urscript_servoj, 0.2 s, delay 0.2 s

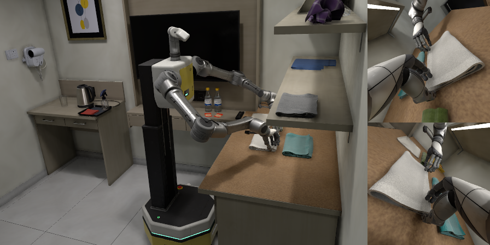R joints 49 43 -65 99 69 -33 -20, 657 -56 30, 21 17 -96, 23 95 21, 38, tips 14 23 134, 25 78 135, 6 78 135, -11 79 131. L joints 42 55 -55 99 93 -37 -48, 649 194 30, 22 -18 -96, -21 95 -22, 38, tips 14 -23 134, 25 -78 135, 6 -78 135, -11 -79 132. Torso joints 746. Base. Camera 872 -1828 887, -37 86 -36, 93 37 -7
servoj([0.8569, 0.7571, -1.1394, 1.7225, 1.1978, -0.5730, -0.3543]) # right
rq_move(161) # right
set_thumb([0.014, 0.023, 0.134]) # right
set_index([0.025, 0.078, 0.135]) # right
set_middle([0.006, 0.078, 0.135]) # right
set_ring([-0.011, 0.079, 0.131]) # right
servoj([0.7268, 0.9680, -0.9513, 1.7227, 1.6161, -0.6478, -0.8299]) # left
rq_move(161) # left
set_thumb([0.014, -0.023, 0.134]) # left
set_index([0.025, -0.078, 0.135]) # left
set_middle([0.006, -0.078, 0.135]) # left
set_ring([-0.011, -0.079, 0.132]) # left
set_torso([0.746])
set_base([0.000, 0.000, 0.0000])

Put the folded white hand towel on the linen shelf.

servoj([0.8502, 0.7505, -1.1434, 1.7109, 1.1964, -0.5644, -0.3634]) # right
rq_move(159) # right
set_thumb([0.014, 0.024, 0.134]) # right
servoj([0.7211, 0.9597, -0.9525, 1.7107, 1.6154, -0.6447, -0.8414]) # left
rq_move(162) # left
set_thumb([0.014, -0.024, 0.134]) # left
set_middle([0.006, -0.079, 0.135]) # left
